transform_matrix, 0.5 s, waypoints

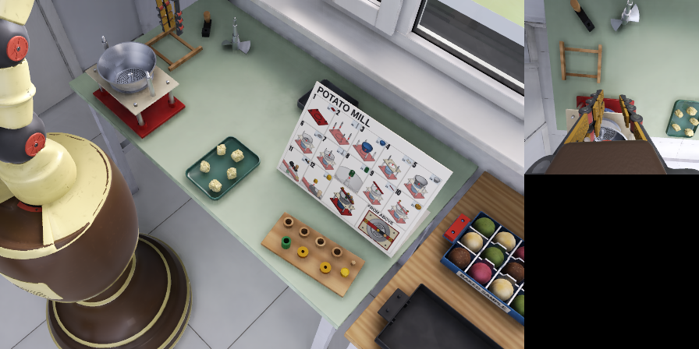R 624 -85 223, -1 1 -100, -30 -95 -1, 32. Base. Camera -400 -725 1254, 50 17 -85, 33 -94 0
matrix: 0.954 -0.300 -0.013 0.624 -0.300 -0.954 0.009 -0.085 -0.015 -0.005 -1.000 0.223; gripper: 0.032
base: 0.000 0.000 0.000

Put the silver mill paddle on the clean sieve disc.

matrix: 0.607 -0.795 -0.004 0.786 -0.795 -0.607 0.003 -0.185 -0.004 0.002 -1.000 0.176
